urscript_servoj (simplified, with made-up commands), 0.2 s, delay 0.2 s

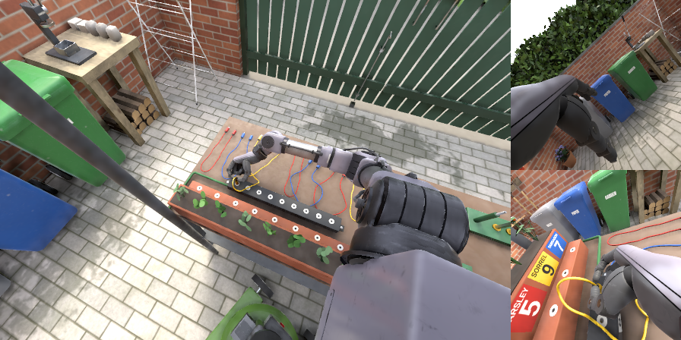R joints -9 47 97 92 -54 19, 424 -346 61, -11 84 -54, 96 -6 -29, 2, tips 16 34 108, 22 59 109, 5 44 71, -11 39 63, -27 39 57. L joints -30 24 129 1 -27 15, 416 322 138, 55 1 -83, -82 16 -54, 96, tips 15 12 123, 26 -105 124, 5 -106 125, -16 -106 122, -40 -102 103. Torso joints 526. Base. Head -63 60. Camera 190 -59 782, 23 -44 -87, -89 -45 0
right: servoj([-0.1541, 0.8149, 1.6962, 1.6091, -0.9502, 0.3321])
right: rq_move(249)
right: set_thumb([0.016, 0.034, 0.108])
right: set_index([0.022, 0.059, 0.109])
right: set_middle([0.005, 0.044, 0.071])
right: set_ring([-0.011, 0.039, 0.063])
right: set_little([-0.027, 0.039, 0.057])
left: servoj([-0.5237, 0.4207, 2.2464, 0.0247, -0.4786, 0.2540])
left: rq_move(0)
left: set_thumb([0.015, 0.012, 0.123])
left: set_index([0.026, -0.105, 0.124])
left: set_middle([0.005, -0.106, 0.125])
left: set_ring([-0.016, -0.106, 0.122])
left: set_little([-0.040, -0.102, 0.103])
set_torso([0.526])
set_base([0.000, 0.000, 0.0000])
set_head([-1.0989, 1.0507])

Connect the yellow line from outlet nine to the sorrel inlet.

right: servoj([-0.2292, 1.0369, 1.8089, 1.5478, -0.8511, 0.4181])
right: rq_move(241)
right: set_thumb([0.015, 0.032, 0.108])
right: set_index([0.022, 0.061, 0.109])
right: set_middle([0.005, 0.044, 0.074])
right: set_ring([-0.011, 0.041, 0.066])
right: set_little([-0.027, 0.038, 0.059])
left: servoj([-0.5236, 0.4198, 2.2464, 0.0252, -0.4787, 0.2528])
set_base([0.000, 0.000, -0.0001])
set_head([-1.0976, 1.0506])
